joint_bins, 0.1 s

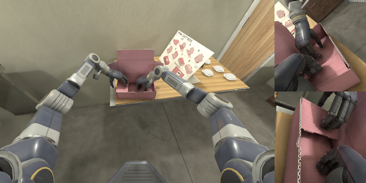R joints 18 68 -76 51 85 -54 -37, 627 -33 790, 1 0 -100, 49 87 0, 31, tips 15 23 125, 21 71 126, 4 67 125, -13 67 122, -27 69 109. L joints 20 72 -61 33 97 -82 -81, 627 131 837, 0 -8 -100, -6 100 -8, 75, tips 15 -2 125, 21 -92 125, 4 -93 125, -12 -91 121, -27 -91 109. Torso joints 507. Base. Head 0 49. Camera 110 0 1365, 66 0 -75, 0 -100 0

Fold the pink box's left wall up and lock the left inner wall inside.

128 128 128 128 128 128 128 39 128 129 127 128 127 128 128 128 128 128 128 128 128 128 128 126 128 127 128 126 129 129 149 128 126 128 128 129 128 128 129 128 128 129 128 128 129 128 128 128 128 128 128 128
